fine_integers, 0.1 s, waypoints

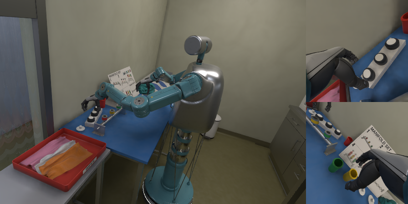R 433 -114 168, 5 1 -100, 98 17 5, 75, tips 15 2 124, 21 92 125, 4 92 125. L 628 309 110, 1 0 -100, -100 -7 -1, 75, tips 15 -2 124, 21 -92 126, 4 -92 125. Base. Camera 3 1214 724, 22 -88 -41, -93 -31 17
43301,-11375,16792,19978,23774,628,7468,1502,196,12432,2079,9161,12519,404,9167,12527,62770,30947,11000,-22924,21345,-180,7486,1509,-191,12407,2137,-9164,12579,410,-9192,12540,0,0,0

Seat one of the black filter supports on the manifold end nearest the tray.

43304,-11375,16770,20018,23724,651,7473,1508,206,12435,2075,9183,12516,408,9189,12528,63204,30960,8727,-22905,21311,-216,7573,1522,-157,12405,2144,-9219,12564,403,-9142,12517,31,-59,0
